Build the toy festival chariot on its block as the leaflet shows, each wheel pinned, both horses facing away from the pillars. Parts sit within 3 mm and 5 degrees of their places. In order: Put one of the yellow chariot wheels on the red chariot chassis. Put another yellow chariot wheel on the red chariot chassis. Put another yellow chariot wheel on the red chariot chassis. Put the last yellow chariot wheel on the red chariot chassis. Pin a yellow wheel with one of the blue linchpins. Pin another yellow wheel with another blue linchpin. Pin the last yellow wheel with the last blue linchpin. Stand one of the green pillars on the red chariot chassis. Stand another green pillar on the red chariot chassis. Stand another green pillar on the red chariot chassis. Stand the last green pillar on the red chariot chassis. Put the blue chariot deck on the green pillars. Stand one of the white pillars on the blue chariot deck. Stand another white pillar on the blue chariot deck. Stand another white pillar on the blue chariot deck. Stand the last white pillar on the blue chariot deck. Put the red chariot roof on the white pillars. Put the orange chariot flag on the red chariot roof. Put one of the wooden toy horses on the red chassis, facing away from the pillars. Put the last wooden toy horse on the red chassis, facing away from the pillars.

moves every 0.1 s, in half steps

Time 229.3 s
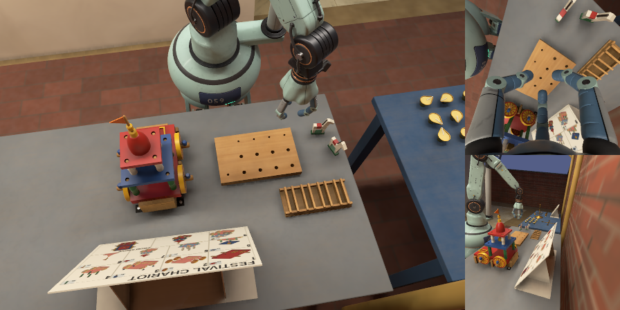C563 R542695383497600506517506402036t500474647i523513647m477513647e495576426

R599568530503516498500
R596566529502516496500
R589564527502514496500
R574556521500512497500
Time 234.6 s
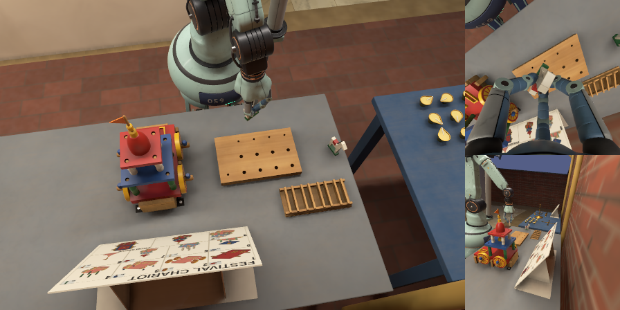C563 R510698386505600503567499425006t500483647i505506644m493506644e484573442

R381506490494458499500
R380508489493458501500
R377508489493458501500
R379506490493458501500
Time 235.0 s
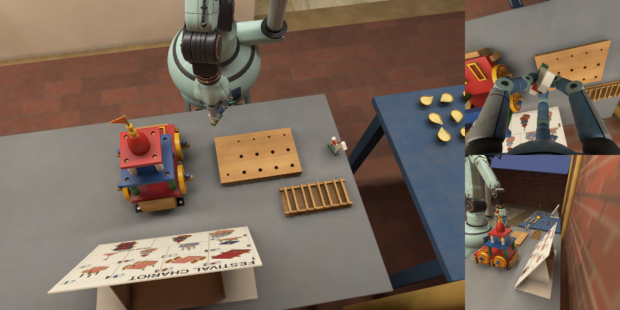C563 R483699384508600500586493450006t500483647i506506645m494506644e487573443

R380506489494458502500
R377506489494458502500
R379506490494458502500i494486493m506487493
R376506490491458502500
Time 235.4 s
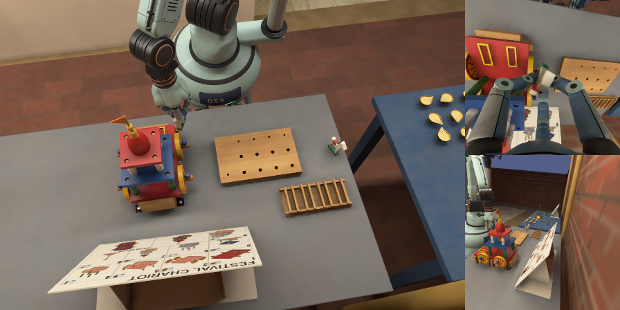C563 R457700382509600498598490480006t500483647i506506645m493505644e485574433

R380508489491458502500
R383510489492460503500
R400520491495468504500
R425530495497476502500
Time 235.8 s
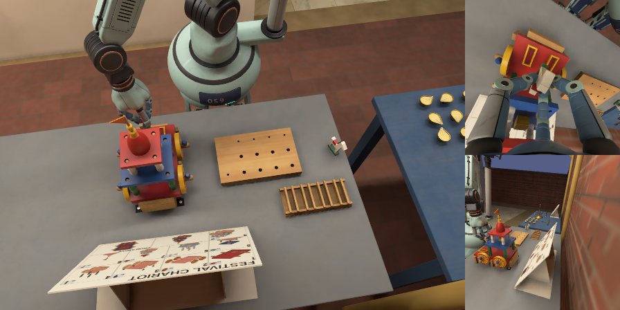C563 R435702380510599495599490506006t500483647i506505645m493505644e473577422

R458536497497484502500
R482534499t500519490i495486494m505486494
R494522499
hold
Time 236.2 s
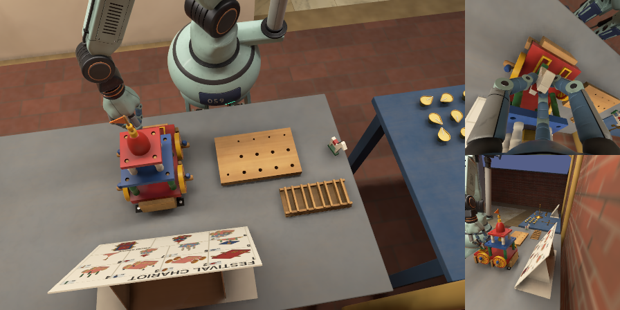C563 R427709379510599495598491516006t500483647i506505645m493505645e466580417

hold
hold
R501502502
R502506503499498498500
R504508502
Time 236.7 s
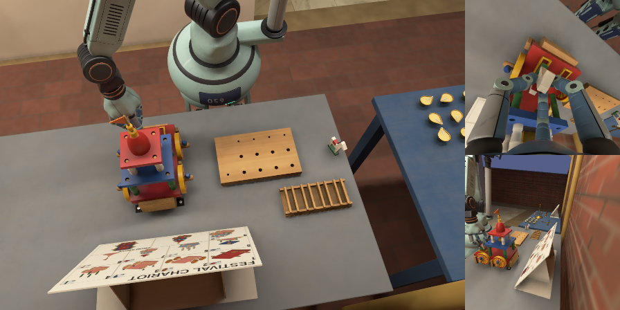C563 R427710380510599494598491516006t500483647i506505645m493505645e466580417

R503508500500498497500
R501508502
R500508500499500498500
R500506500
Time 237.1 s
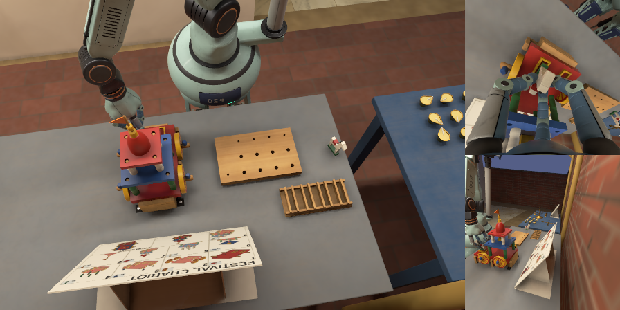C563 R428712380512599494598489517006t500483647i506505645m493505645e465581416

R500506500
R500506500
hold
R498500501
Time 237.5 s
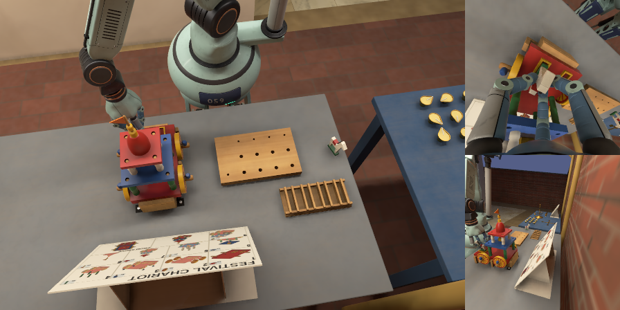C563 R428713380512599494598489517006t500483647i506505645m493505645e464581415

R497500502
R497502502
R500502503501500504500
R503502500502500509500
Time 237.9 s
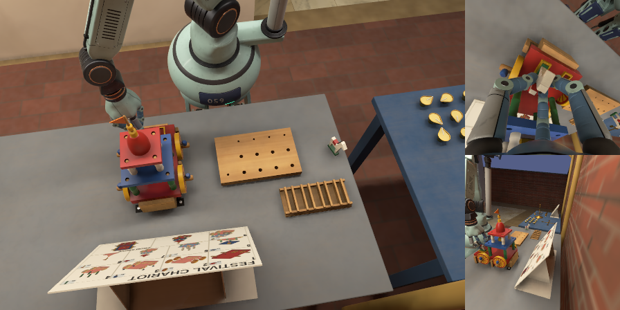C563 R427713380511599494598490517006t500483647i506505645m493505645e464581415

R507504499504500515500
R509508498506500518500
R509508498505500519500
R507506499502500516500t500520489i496486494m505486494
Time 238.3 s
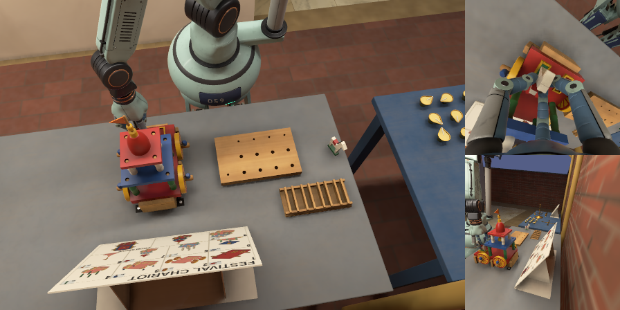C563 R429714380500600497599500517006t500483647i506505645m493505645e468580415

R504504499502500509500
R502504499501500504500
R502502499
hold
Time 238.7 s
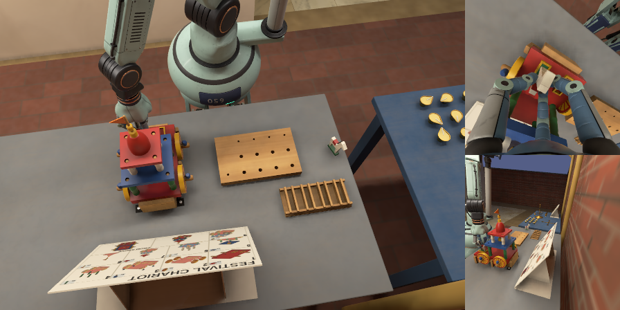C563 R429714380494600498598507517006t500483647i506505645m493505645e470580415

hold
Rt500513494i496494497m503492497
Rt500502499i499499499m500499499
Rt500498500i502501500m498501500
Rt500496500i504502500m497502500
Rt500493500i511505501m491505501
Rt500489499i517507501m485507501
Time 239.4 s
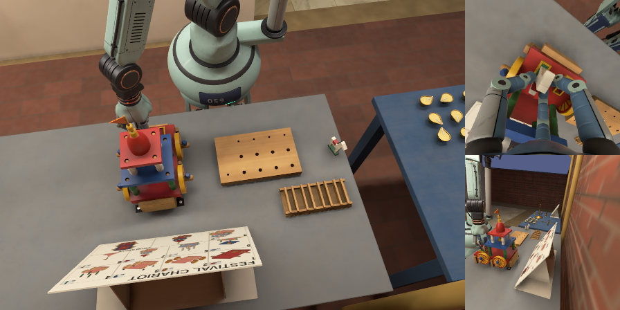C563 R430715380494600498598506517015t500478647i510508645m490508645e470580415

Rt500494499i513505501m488506501
Rt500499500i507503501
Rt500502500m497501501
Rt500502500
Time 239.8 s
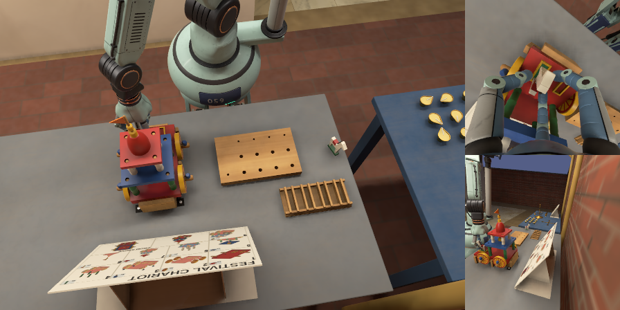C563 R430715380494600498598506517036t500473647i522513647m478513646e470580415

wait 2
R501500502
R503500500
R503500500
R503500500
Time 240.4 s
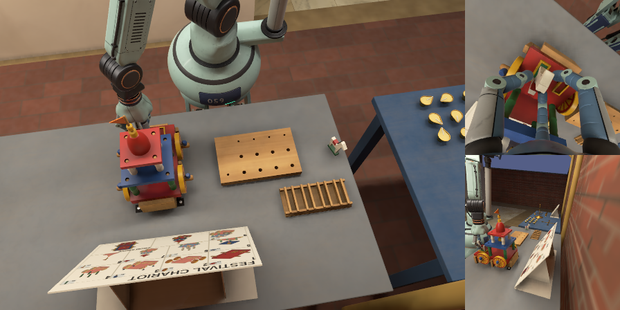C563 R430715380494600498598506517036t500474647i522513647m478513647e470580415

hold
hold
R500480500i501500500
R500456500
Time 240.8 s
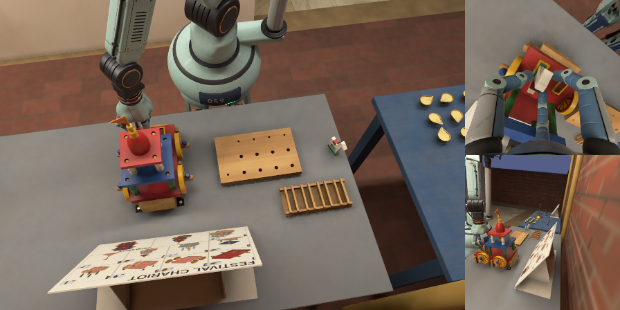C563 R430714380494600498598506517036t500474647i522513647m478513647e471579417

R500428500
R503408500
R507398499
R520406500503498500500
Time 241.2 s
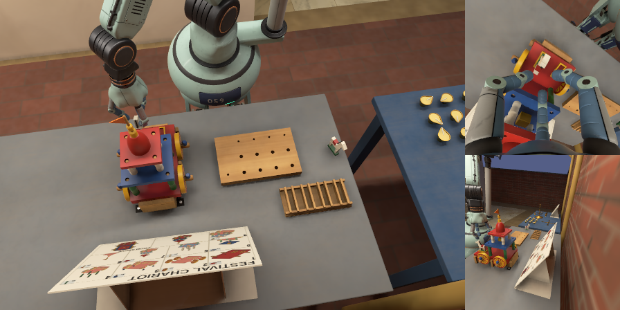C563 R431697380494600497598507517036t500474647i523513647m477513647e481575429

R547438499
R577472499503496500500
R602498497504494502500
R616512496506492501500
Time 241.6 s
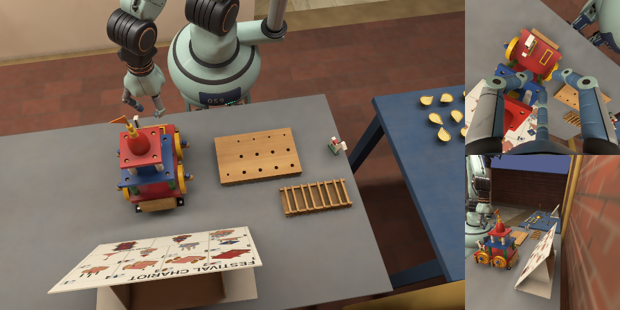C563 R447686380492600499598508520036t500474647i523513647m477513647e489573441

R620518496504492499500
R620518496503494500500
R622518497503494500500
R623520496504494499500
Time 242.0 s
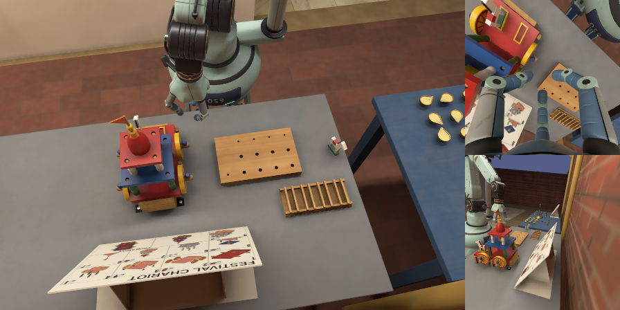C563 R473689379489599502596510526036t500474647i523513647m477513647e487573446

R622520494503494498500
R623520496503494498500
R622518497504494499500
R623518496506492498500
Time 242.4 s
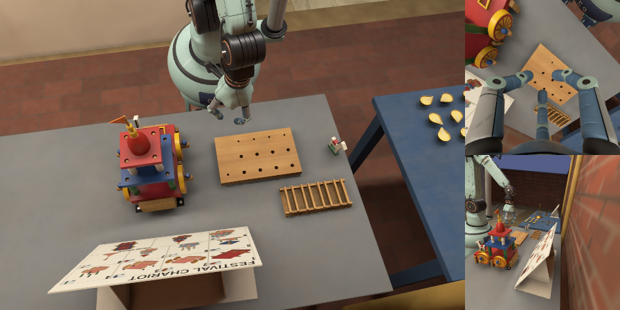C563 R497693378488599504595510530036t500474647i523513647m477513647e486573437

R623520496505492496500
R623520496503494498500
R626520496504494499500
R625518495504494499500
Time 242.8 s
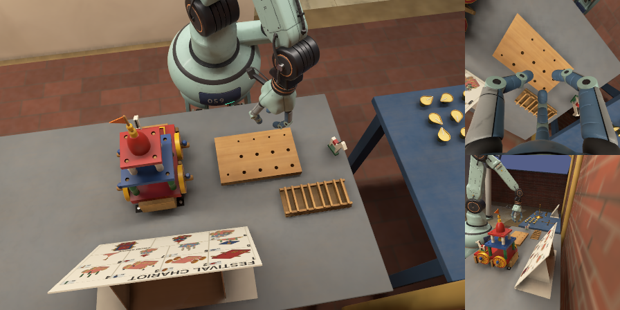C563 R527697377487599506593510535036t500474647i523513647m478513647e495577424

R625520495504494499500
R623520496506494498500
R626520496506494498500
R625520495504494499500
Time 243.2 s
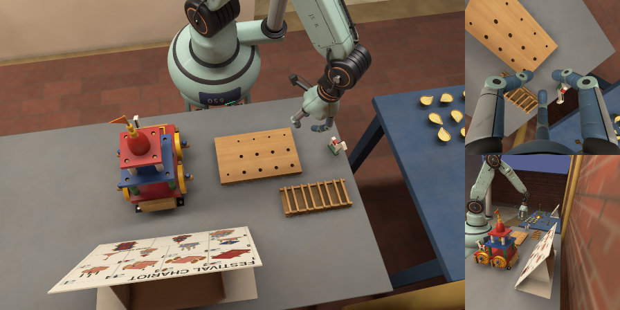C563 R554701376485598510591510540036t500474647i523513647m477513647e511584414

R622522494504492499500
R616530496504494499500
R587548498502496499500
R557564499502496499500
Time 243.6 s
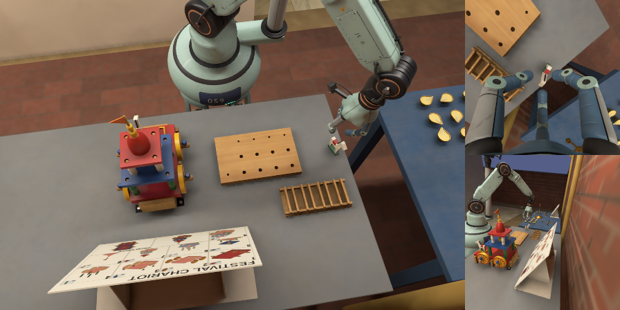C563 R577708376484598511589510544036t500474647i523513647m477513647e528595407

R529562498
R510548500500500497500
R501524502
hold
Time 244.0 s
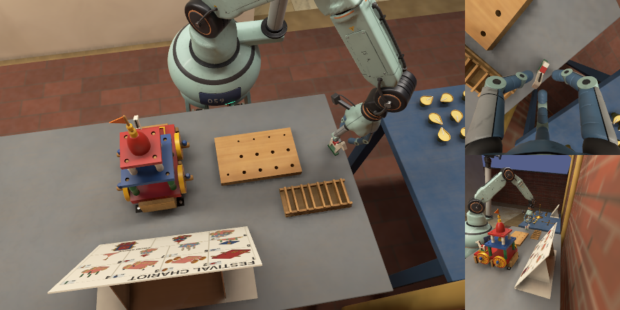C563 R581717376484598512589509545036t500474647i523513647m477513647e533600404

hold
hold
R502520499
R503538500
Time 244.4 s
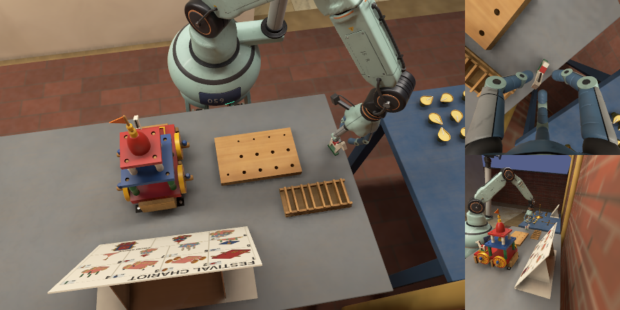C563 R581719376485598512589509545036t500474647i523513647m477513647e534601404

R503550500
R500554500
R500546500
R500530500
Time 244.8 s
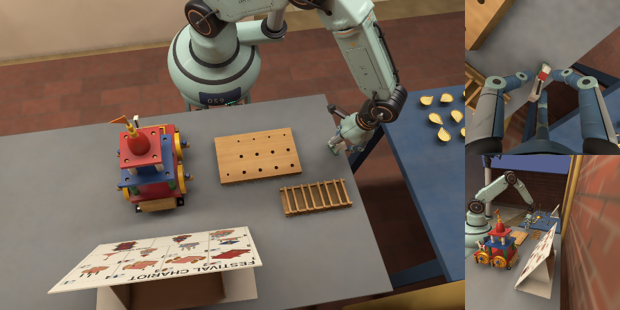C563 R581730376484598512589509545036t500474647i523513647m477513647e538607401

R500514500
hold
hold
Rt500505500i495498500m504497500
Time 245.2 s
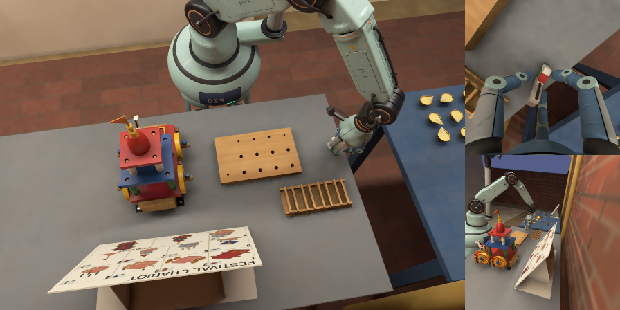C563 R581732376485598512589509545036t500474646i523513647m478513647e538608400

hold
Rt500505500i495498500m504497500
Rt500505500i495497500m505498500
Rt500505500i496497500m505498500
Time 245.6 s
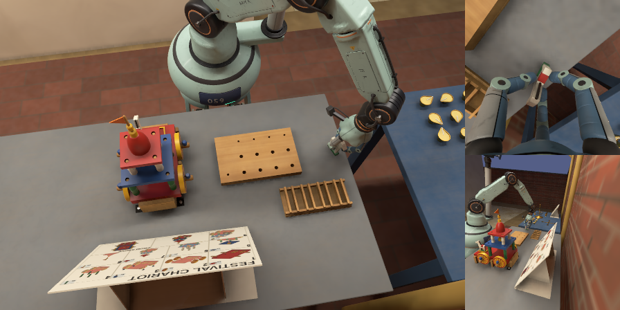C563 R581732376485598512589509545023t500481647i517510647m483510647e538607400

Rt500505500i496497500m505498500
Rt500505500i495497500m505497500
Rt500499500i495497500m500499500
Rt500505497i493496496m506495496
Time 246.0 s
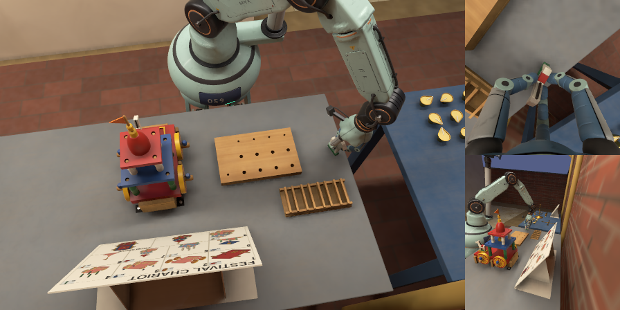C563 R581732376485598512589509545016t500482647i513508647m486509647e538607400

Rt500512494i488492492m513492492
Rt500517491i485490489m518489488
Ri487490491m514490491
Rt500515492m511490492
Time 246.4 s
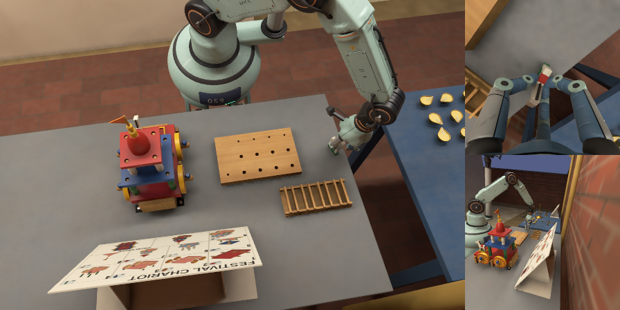C563 R581732376485598512589509545007t500484646i506507643m494507643e538607400

Rt500515493i489490492
hold
R500496500
R500480500
